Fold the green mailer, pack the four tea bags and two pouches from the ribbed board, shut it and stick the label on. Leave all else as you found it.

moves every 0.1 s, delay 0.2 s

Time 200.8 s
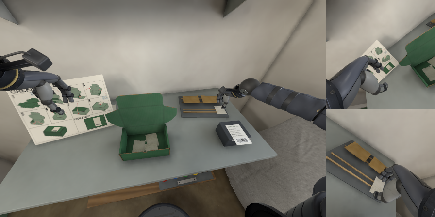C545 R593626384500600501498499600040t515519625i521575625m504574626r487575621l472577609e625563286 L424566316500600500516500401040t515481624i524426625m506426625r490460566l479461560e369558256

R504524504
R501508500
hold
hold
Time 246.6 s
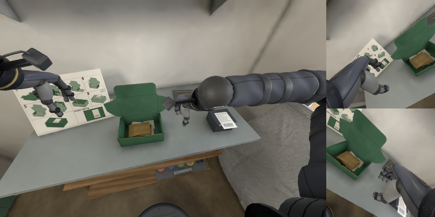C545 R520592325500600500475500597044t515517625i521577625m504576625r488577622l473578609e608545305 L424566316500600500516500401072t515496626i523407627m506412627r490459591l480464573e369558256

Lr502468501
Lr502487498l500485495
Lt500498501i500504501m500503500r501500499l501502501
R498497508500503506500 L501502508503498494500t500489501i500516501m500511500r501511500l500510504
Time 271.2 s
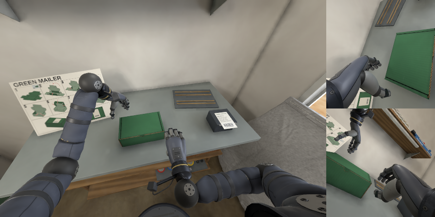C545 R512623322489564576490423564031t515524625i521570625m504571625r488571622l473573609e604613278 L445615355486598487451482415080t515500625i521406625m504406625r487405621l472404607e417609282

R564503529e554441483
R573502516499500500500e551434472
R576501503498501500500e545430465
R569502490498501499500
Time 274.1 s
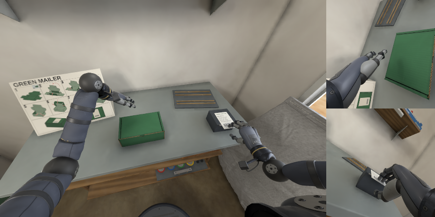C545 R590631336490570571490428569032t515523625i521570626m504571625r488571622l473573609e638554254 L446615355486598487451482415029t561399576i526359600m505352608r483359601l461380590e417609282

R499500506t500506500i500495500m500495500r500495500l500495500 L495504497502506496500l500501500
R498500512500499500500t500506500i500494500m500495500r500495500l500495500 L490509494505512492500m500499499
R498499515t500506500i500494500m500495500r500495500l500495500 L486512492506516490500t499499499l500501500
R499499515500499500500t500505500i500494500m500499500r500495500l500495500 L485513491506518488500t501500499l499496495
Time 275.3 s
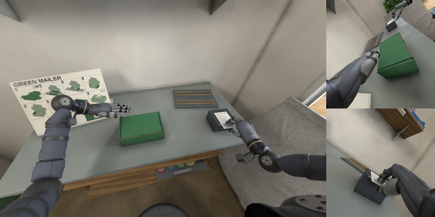C545 R589631343489570571489428569012t515538626i521565626m504566625r488561622l472556609e638557256 L433628348524597508411525461030t555396574i527357597m505346602r482355597l460379588e406616266

Ri500496499r500498499l500501500 L492507497503510494500
R500501500500500500500t500504499i500496499m500498500r500497499 L497502499
R501495499l500499500
R501488496500500500500i500495499 L501500500500500500500
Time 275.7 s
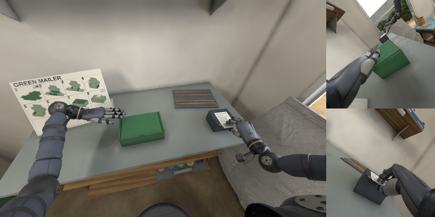C545 R589630343489569571489428569005t516543623i521563625m504564625r487560622l472561609e638556256 L429632346537593508409538481030t555396574i527357597m505346602r482355597l460379588e405615268

R501478492502500500500t500503499i500495499
R502469487505500501500t500504499i500495499m500499500l500499500 L500500499
R502464485506500501500t500506497m500498499
R501462485507500501500t500507497i499497499
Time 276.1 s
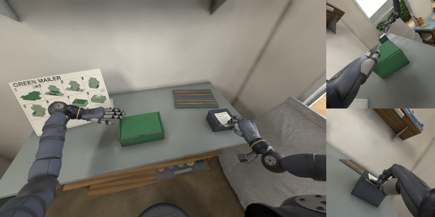C545 R590623340489568573489427567000t516546623i521558624m504562625r487558621l472560609e638549252 L429632346537593508409538481030t555396574i527357597m505346602r482355597l460379588e405615267

R496462487507500501500t501508497i499496499l500499500
R488465491507499501500t501508497i499495498m500498500e498485486
R475478508505499501500e502509499
R463491527i500494498
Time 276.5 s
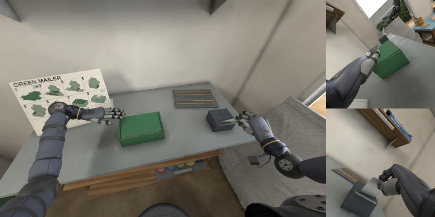C545 R589607334488560579490420560000t516547622i521558625m504561624r487558621l472559609e637538246 L429632346537593508409538481030t555396574i527357597m505346602r482355597l460379588e405615267

R450499537
R439501537500499500500
R427500529 Ll500501500
R419499519500499500500
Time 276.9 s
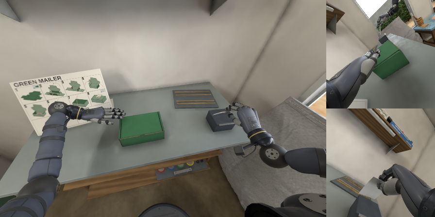C545 R571603346487558581491418557000t515547622i521558625m504561625r487558621l472558609e637559257 L429632346537593508409537481030t555396574i527357597m505346602r482355597l460379587e405615267

R416500506500499500500e460573555
R418500496500499500500m500498499e449565552 Ll499496495
R425500486e445556543
R434500480500498500500e444547532
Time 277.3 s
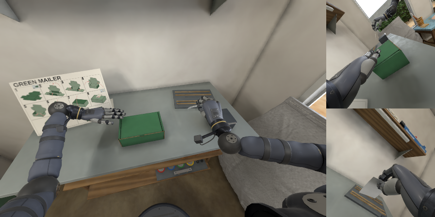C545 R537603352486558580490418557000t515547622i521558625m504561625r487558621l472558609e621590281 L429632346537593508409537481030t555396574i527357597m505346602r482355597l461382591e405615267

R441499480e445538525
R445499486e444531521
R443500495500499500500e441524521
R439501504500498500500e437518520
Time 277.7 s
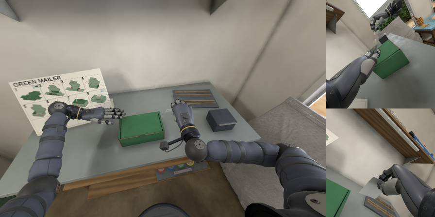C545 R509603345484558580489418557000t516547622i521558625m504561624r487558621l472558609e597607293 L429632346537593508409537481030t555396574i527357597m505346602r482355597l460379588e405615267

R437500508e437512517
R440499507e441507513
R462499504
R487500501
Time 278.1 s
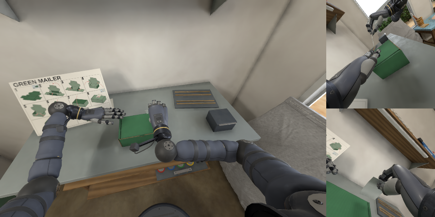C545 R482603347484558580488418557000t516547622i521558625m504561624r487558621l472558609e570613300 L429632346537593508409537481030t555396574i527357597m505346602r482355597l460379588e405615267

hold
hold
hold
hold
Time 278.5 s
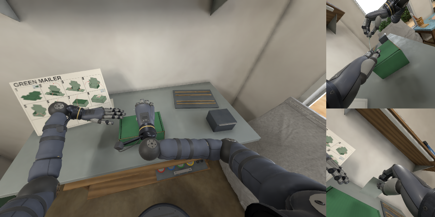C545 R476603347483558580488418557000t516547622i521558625m504561624r487558621l472558609e566613301 L429632346537593508409538481030t555396574i527357597m505346602r482355597l460379588e405615267

Rt501507497
Ri500494498 L500500500
hold
hold
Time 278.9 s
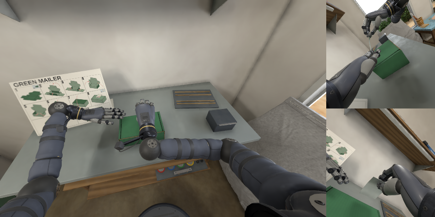C545 R476603347483558580488418557000t516547622i521558625m504561624r487558621l472558609e566613301 L429632346537593508409538481030t555396574i527357597m505346602r482355597l460379588e406615267

hold
R499513499
R499525497 L503501500
R501528492e504509491 L521503502500500501500e512507502
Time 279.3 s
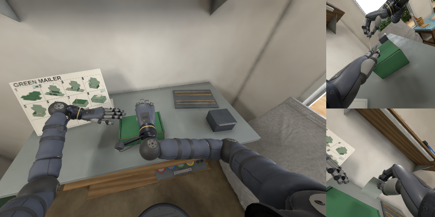C545 R476605347483558580488418557000t516547622i521558625m504561625r487558621l472558609e567614300 L429632346537593508409538481030t555396574i527357597m505346602r482355597l460379588e405615267

R503524487 L540506505499500502500e521511503
R504523485 L551508507499500502500e524511504
R504522486t501506498 L551509507500500502500e524510504
R502522488 L538513505501500500500l500501500
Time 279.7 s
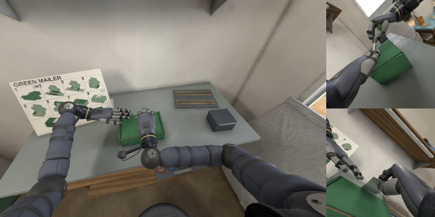C545 R476616343483558580488418556000t516547622i521558625m504561624r487558621l472558609e568618296 L443634347535594507409535480030t555396574i527357597m505346602r482355597l460379588e413618268

R501520490 L522517504501500498500
R500513494t501507497 L510518502501500496500
L504516501501500496500l499496495
Ri499494498 L501516500501500496500
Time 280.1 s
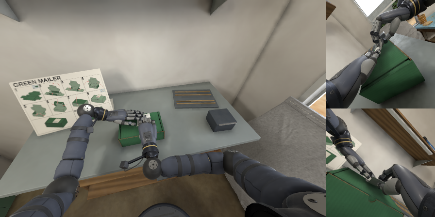C545 R477624338483558580488418556000t516547622i521558625m504561624r487558621l472558609e570621292 L455641349537593507409537481030t555396574i527357597m505346602r482355597l461382591e419621269

L501516500501500496500i500501502
L501512500i500501502r500501502
Ri500493498 Li500503504m499503503r500501502
L500506499t502500500i500505506m499503504
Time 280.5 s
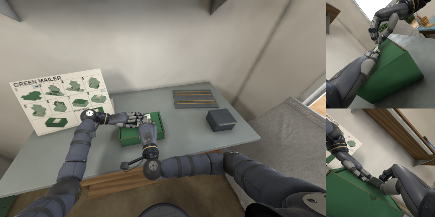C545 R477624339483558580488418557000t515547622i520558625m504560624r487558621l472558609e570621292 L456645350543590509412544482033t555396574i527353593m505344599r482353595l460379588e420622268

Lm499504504r500503503l500498497
Lt499500501m499504505r500503504
L500508500t499500501i500505506r500503504
Rm500499500 L500510500t498500501i501506507m499504505r500504504
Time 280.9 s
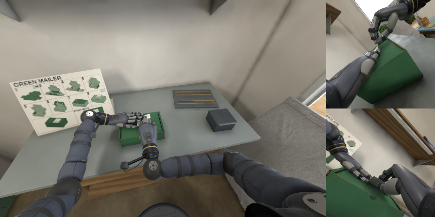C545 R477624339483558580488418557000t516547623i521558625m504560624r487558621l472558609e570621292 L456645350543590510412544482032t557396574i526354593m504345600r482353595l461379588e420623268

L500510500m499505505r500504505
Li501507508m499505505r500503504
Li501507508m499505505r500504505
Li501508509m499505506r500502503
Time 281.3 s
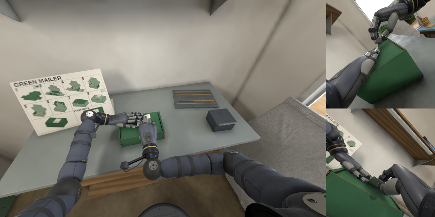C545 R477624339483558580488418556000t516547623i521558625m504559624r487558621l472558609e569621292 L456645350544589510412545482031t555396574i527354594m505346600r482354596l461380588e420623268

Rt500506498i500495498 Lr500503503
R500498500t500502499i500498499 Li500509510m499505506
R500497500t500499500i500501500m500501500r500501500l500501500
R500496500t500498500i500503500m500503500r500503500l500503500 Li500510510r500504504
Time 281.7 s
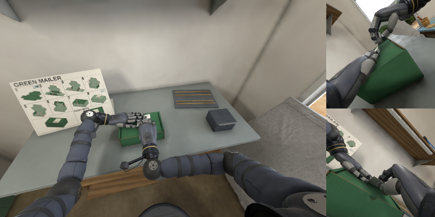C545 R477624339483558580488418557000t516546623i521558625m504559624r487558621l472558609e569621292 L456645350544589510413545482031t555396575i527355594m505346601r482354596l461380588e420623268

R500496500t500498499i500504500m500504500r500504500l500504500 Lm499506506r500505505
R500496500t500498499i500505500m500505500r500505500l500505500 Li501510510
R500495498t499489500i500506501m500506501r500505500l500507500 L499511499i501510511
R502495489499500500500t499487500i500503501m500503501
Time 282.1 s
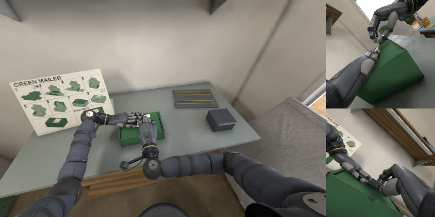C545 R477623339483558580488418557008t516539624i521562625m504563624r487562621l472562609e569621292 L456645350544589510413546482030t555396575i527355595m505347602r482355597l461379588e420623268

R504495480496500499500t499489499m500500501r500502501e502502496 Lt500500499i500511511
R505496478491500498500t500495499e500502497 Lm498505506
R504497484487500497500t500500501 Lt500499499r500505505
R501499492490500498500t500502501i500501500
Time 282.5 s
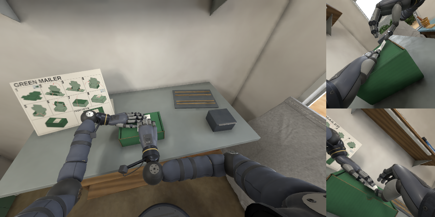C545 R479621332484563576487422561024t515526623i521565626m504566625r487566622l472568609e569622292 L456645350544589510413546482029t554396574i527357597m504347602r482355597l461379588e420623268

R500500499496500499500
Rt500502500 Lt501501500r500504505
Rt500501500 Lt502501501i499508508
Lt501501501r500505506
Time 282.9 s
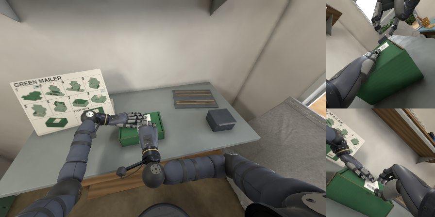C545 R479620329485570570485428568022t515528624i521566626m504565625r487565622l472568609e569622291 L456645350545589510413546482029t555395574i527357597m504346602r482355597l461379588e420623268

Lt501501501m499505505r500505505
R499501503
hold
R499501503 Li498508508
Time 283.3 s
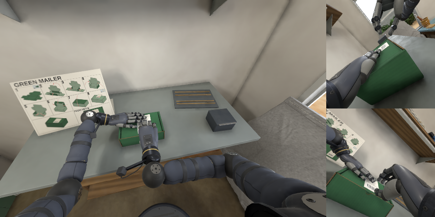C545 R479621329485569570485428568022t515528624i521566626m504565625r487565622l472568609e569622291 L456645350544589510413546482030t556396575i527357597m504347602r482355597l461379588e420623268

hold
Li498507508
hold
Lm500505505r500505506
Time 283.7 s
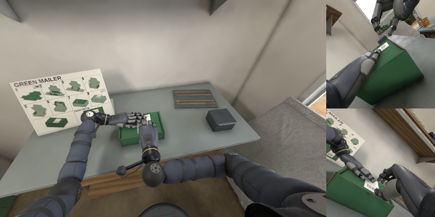C545 R479621330485569570485428568022t515528624i521566626m504565625r487565622l472568609e569622291 L456645350544589510413546483030t556396575i527357597m504347602r482355597l461379588e420623268

Li498508508
hold
Lm500505506
Lt500500499i498506506r500504505
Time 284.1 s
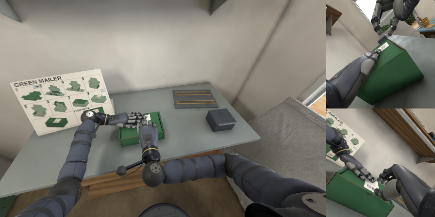C545 R479621330485569570485428568022t515528624i521566626m504565625r487565622l472568609e569622291 L456645350544589510413546483030t556396575i527357598m504347602r482355598l461379588e420623268

hold
Lt499499500r500503504
Lt502501500r500505505
Lt501500500
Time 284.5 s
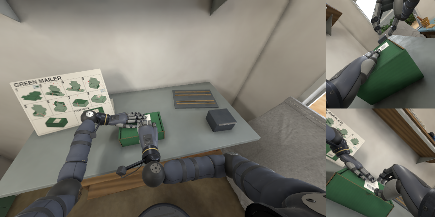C545 R479621330485569570485428568022t515528624i521566626m504565625r487565622l472568609e569622291 L456645350544589510413546483030t555396574i527357597m504346602r482355597l461379588e420623268

Lt499500500r500504504
Lt498499500m500505505
Lt498500500
Lt498500500
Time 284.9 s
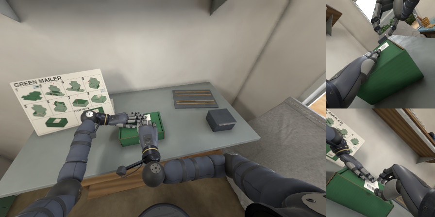C545 R479621330485569570485428568022t515528624i521566626m504565625r487565622l472568609e569622291 L456645350545589511413546483029t555396574i527357598m504347602r482355598l461379588e420623268

Lt498500500r501504503l500501500
Lt498499500i498506505r500504503
R503500509495500499500 Lr500503502
R509499519486500497500 Lt498499501r500502501l499496495
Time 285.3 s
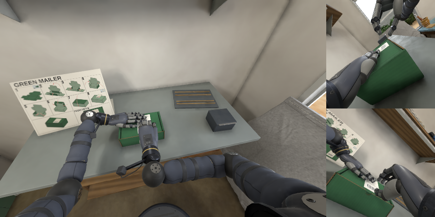C545 R479621330485569570485428568022t515528624i521566626m504565625r487565622l472568609e569622291 L456645350545589511413546483028t552395574i527357598m504347602r482355598l461381590e420623268

R514497527480500495500 L500503496t498499500i498507507r500502500
R517496531477500495500e507483519 L501490490497500506500t499500500r500501499l499495494
R518496533475500495500e506480521 L505483478497500507500t502501500r501500498l500497496
R518495531475500494500 L509484464497500508500t505502500i501503503m501502502l500498497
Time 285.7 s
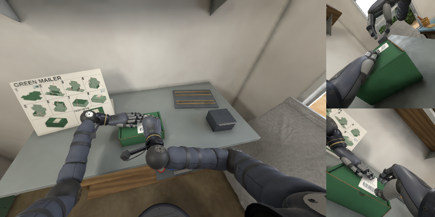C545 R485620338490586550482449584022t515528624i521566626m504565625r487565622l472568609e571617295 L456643348542590510412543482024t550394574i524361601m504349605r482357599l460379588e420623266

R516498526477500495500 L509492464498500507500i502495496m500497497r500499500l500501500e498511475
R512504521479500496500 L506502476499500504500t503501500i502493494m500496495l500501500
R508512516483500496500 L502510490i502494494m500496496l499498497
R504518509488500497500 L500516497t501500500l499496495
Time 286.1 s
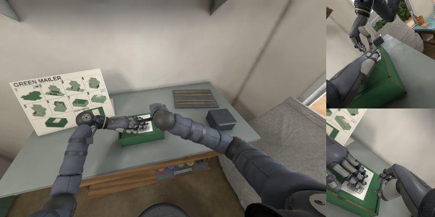C545 R492620349496598517480483596022t515528624i521566626m504565625r487565622l472568609e571610303 L459640335534594508408535480027t554396574i526359600m504349604r482355597l461381590e418628257

R501520503491500498500 L500513499
R500520501493500499500 L500507499
R500515501495500499500 Li500501501
Ll500498497
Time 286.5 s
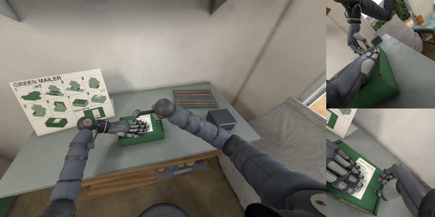C545 R493627352499600502479498598022t515528625i521565625m504565625r487565622l472568609e570610303 L459644334535593508409536480031t556396574i527356596m504345600r482354596l460378587e419629254

R500512499 L499504508r501501502
L496504518r501502502l500498496
Rm500501501 L494503525r500502503l499499496
L494503528i499502502m499503503l499499496
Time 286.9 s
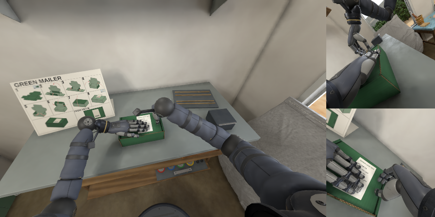C545 R493627352499600501479499598021t515528624i521565625m504565625r487565622l472568609e569610304 L459644337535593508409536481031t556396574i528356596m505345600r483354596l461378586e419628258

Rm500501501 L494504529r499503504l500500498
Rt500501500 L493504528m499504504l500501501
Rm500502501 L494504521i498502503m498504505r498504504
L497504511l500502503
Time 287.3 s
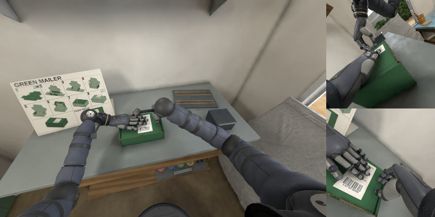C545 R493627352499600501479498598021t515528624i521565625m504565625r487565622l472568609e569610304 L457643348536593508409537482031t556396574i528356596m506345599r484353596l460377584e419623268

Ri500502501 Lm497504505l500501502
L499505503m497505506l500500501
R499502502500500500500 L499505503498499503500m497505506r498503503l500499499
Lm497506506r498503504
R500502503m500501500 Li499502502m497505506l500499499
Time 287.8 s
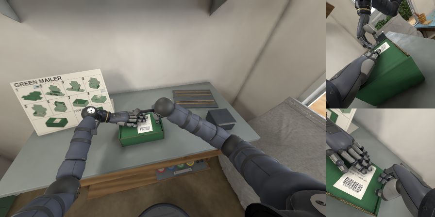C545 R493627352499600502479498598021t515529624i521565625m504565625r487565622l472568609e569610304 L456643350536593508409537482031t555396574i527356596m506345600r483354596l460378586e419621270

Rt500499500i501500500 L499505502m497506506r498504504
Lm496506507r498502502
R500501501500500500500m500499500 Lr498503502
Li499502502m496507507r498504504
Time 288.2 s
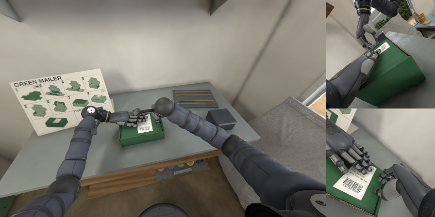C545 R493627352499600502479498598022t515529624i521566626m504566626r487565622l472568609e570610304 L456643350536593508409537482030t555396574i527356596m505346601r482355597l460377585e419621269

Ri499500500 Lm496507507
Lr499504505
Rt500495500i499506500m500505500r500506500l500506500 L497500501m496507507
Rt500486500i500516500m500514500r500514500l500513500 L493485497
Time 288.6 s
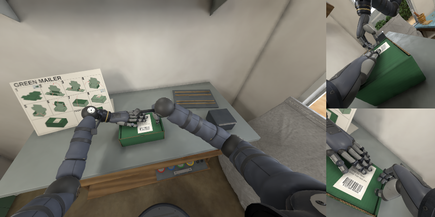C545 R493627352499600502479498598022t515528624i521566626m504565626r487565622l472568609e570610304 L456643350536593508409537482030t555396574i527357597m505346601r482355597l460377585e419621269

R500498501499500499500t500482500i500522499m500518500l500518500 L486472490
R503489499i500522499m500516500r500512500 L473470477i501499499m501501501r501499499
R509478498502500500500i500510499r500508500 L462476465499500502500m503496496r501497497
R523469498508500501500i500499500m500502500 L457481459m503495495r501497497
